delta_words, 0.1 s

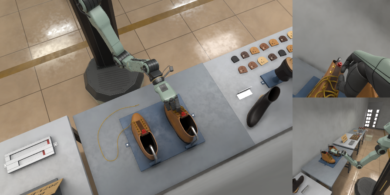R 139 1071 383, 35 75 -56, 26 -66 -71, 0, tips 22 44 128, 24 72 131, 8 54 75, -14 51 68. Camera 1236, -2 92 39, 100 2 0

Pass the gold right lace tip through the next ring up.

R left 8 up 6 away 3 tipaway 1 ccw 3 tipright 4 open 1t500499500i500500500m500499507r500497507
